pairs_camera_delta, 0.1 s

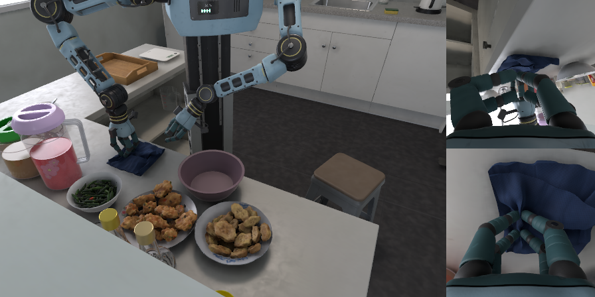R -354 9 1096, 0 80 60, 92 23 -31, 0, tips 18 -8 131, 19 7 132, -19 6 132, -19 -9 132. L -200 -35 1080, -67 69 28, 6 42 -90, 0, tips 2 0 132, 19 -13 106, -19 -13 105, -19 12 106. Camera 678, -1 -80 -60

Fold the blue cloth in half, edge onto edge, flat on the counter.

R: position x=+0 y=+1 z=+1 rotation rx=+0.2 ry=+0.1 rz=-0.1 grip=+1 thumb thumb_x=+0 thumb_y=+28 thumb_z=-18 index index_x=+0 index_y=-40 index_z=-31 middle middle_x=+0 middle_y=-40 middle_z=-32 ring ring_x=+0 ring_y=+39 ring_z=-30 | L: position x=-1 y=+0 z=+0 rotation rx=-0.3 ry=+0.1 rz=+0.0 thumb thumb_x=+0 thumb_y=+0 thumb_z=+0 index index_x=+0 index_y=+0 index_z=+0 middle middle_x=+0 middle_y=+0 middle_z=+0 ring ring_x=+0 ring_y=+0 ring_z=+0
